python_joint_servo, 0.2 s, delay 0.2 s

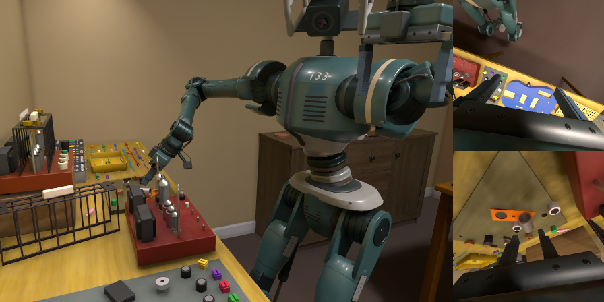R joints 79 76 -108 126 -146 74 -76, 411 -386 66, 45 -35 -82, 62 79 0, 39. L joints 23 126 11 122 -42 99 -148, 252 332 408, 0 0 -100, 0 100 0, 110. Torso joints 416. Base. Camera 767 612 437, -54 -80 -25, -83 56 2
right.servo_j([1.381, 1.330, -1.888, 2.198, -2.556, 1.288, -1.322])
right.gripper.move(0.039)
left.servo_j([0.400, 2.200, 0.194, 2.131, -0.726, 1.726, -2.579])
left.gripper.move(0.110)
torso.move(0.416)
base.move(0.000, 0.000, 0.000)

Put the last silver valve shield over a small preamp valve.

right.servo_j([1.373, 1.326, -1.892, 2.191, -2.564, 1.282, -1.316])
